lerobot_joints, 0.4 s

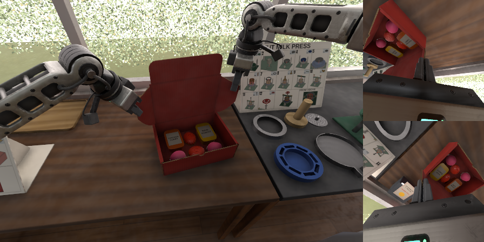R joints 106 50 -110 76 -77 83 -31, 530 -332 211, 4 4 -100, -81 58 -1, 2. L joints 72 23 -69 92 -112 77 11, 521 3 187, 29 -36 -89, 80 60 1, 2. Torso joints 372. Base. Head -16 44. Camera 119 -23 509, 69 -20 -69, -28 -96 0
{"right_j1.pos": 106.2, "right_j2.pos": 49.9, "right_j3.pos": -109.7, "right_j4.pos": 75.6, "right_j5.pos": -76.7, "right_j6.pos": 82.7, "right_j7.pos": -31.1, "right_grip.pos": 2, "left_j1.pos": 72.4, "left_j2.pos": 23.1, "left_j3.pos": -68.9, "left_j4.pos": 91.9, "left_j5.pos": -111.9, "left_j6.pos": 77.0, "left_j7.pos": 10.6, "left_grip.pos": 2, "t1.pos": 372.0, "forward.pos": 0.0, "left.pos": 0.0, "turn_left.pos": 0.0, "pan.pos": -16.3, "tilt.pos": 43.8}

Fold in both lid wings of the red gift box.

{"right_j1.pos": 109.0, "right_j2.pos": 52.5, "right_j3.pos": -112.5, "right_j4.pos": 84.1, "right_j5.pos": -78.4, "right_j6.pos": 79.2, "right_j7.pos": -8.6, "right_grip.pos": 0, "left_j1.pos": 71.6, "left_j2.pos": 20.3, "left_j3.pos": -71.4, "left_j4.pos": 99.2, "left_j5.pos": -124.3, "left_j6.pos": 81.3, "left_j7.pos": 37.0, "left_grip.pos": 0, "t1.pos": 372.9, "forward.pos": 0.0, "left.pos": 0.0, "turn_left.pos": 0.0, "pan.pos": -16.2, "tilt.pos": 43.8}
